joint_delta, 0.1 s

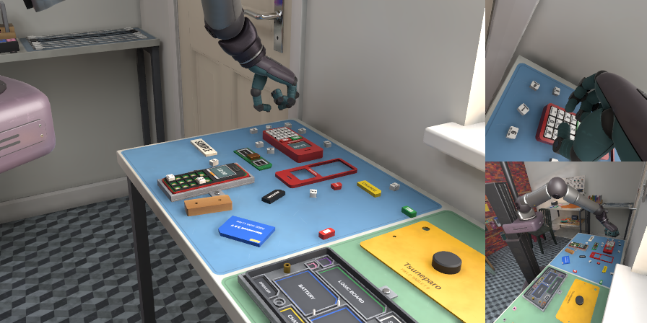R joints 33 75 52 77 72 -54 -84, 701 -84 59, 0 0 -100, 78 -63 0, 7, tips 17 31 107, 18 62 108, 7 43 74, -10 40 66, -22 39 60. Torso joints 746. Base. Camera -260 -647 450, 76 51 -41, 56 -83 0

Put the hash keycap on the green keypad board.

R423561509314556497394499t500500500i500500500m500500500r500500499l501500500 B500500500
